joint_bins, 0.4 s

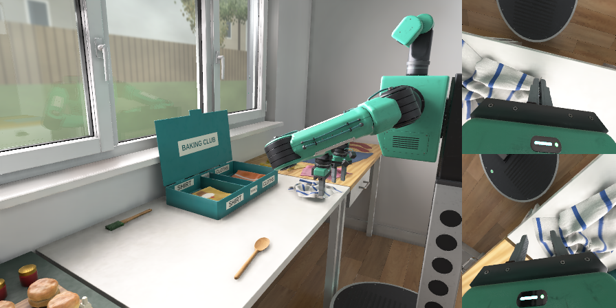R joints 67 32 -101 131 60 -87 131, 331 -84 59, 0 -1 -100, 49 87 -1, 47. L joints 64 37 -99 130 58 -84 99, 349 106 46, -1 -1 -100, -6 100 -1, 3. Torso joints 685. Base. Camera -59 1398 543, 55 -80 -24, -82 -57 0

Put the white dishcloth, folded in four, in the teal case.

117 117 128 120 119 124 155 110 128 128 128 128 128 128 128 10 128 128 128 128
